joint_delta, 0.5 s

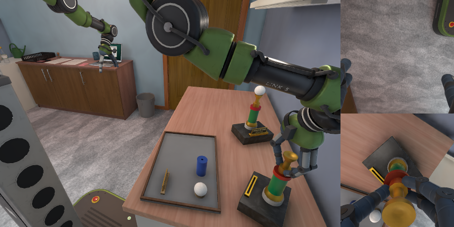R joints 84 34 43 31 -102 52, 194 -736 179, 0 0 -100, -72 -69 0, 16, tips 0 -18 144, 12 15 146, -12 16 146. L joints 7 51 19 -4 -110 -7, 632 291 223, 0 0 -100, -100 0 0, 126, tips 0 75 145, 12 -74 147, -12 -74 147. Torso joints 803. Base. Camera -232 -612 535, 77 39 -50, 44 -90 -2

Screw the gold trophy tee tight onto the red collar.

R505492510519519534485t500530484i500476488m500475488 L500498505500497500500 B500500500
